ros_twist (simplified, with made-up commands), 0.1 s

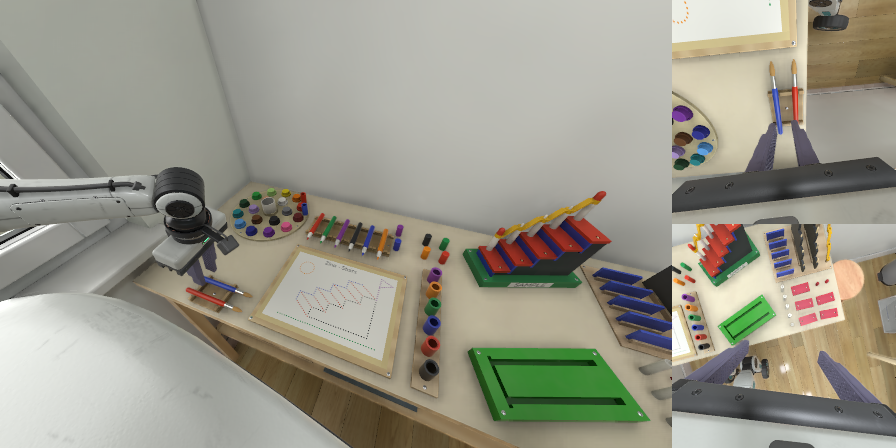R 329 -419 1107, 17 -4 -98, -26 -97 0, 128. L 263 456 832, -5 29 -95, -98 -20 -1, 28. Base. Head 29 43. Camera 143 40 1277, 64 35 -68, 48 -88 0

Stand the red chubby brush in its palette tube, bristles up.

right_twist: {linear: {x: 0.000, y: 0.000, z: 0.000}, angular: {x: 0.00, y: 0.00, z: 0.00}}
right_gripper: {position: 0.128}
left_twist: {linear: {x: -0.055, y: -0.008, z: -0.033}, angular: {x: 0.05, y: 0.07, z: -0.14}}
left_gripper: {position: 0.028}
cmd_vel: {linear: {x: 0.000, y: 0.000}, angular: {z: 0.00}}
head: {pan: 0.00, tilt: 0.00}
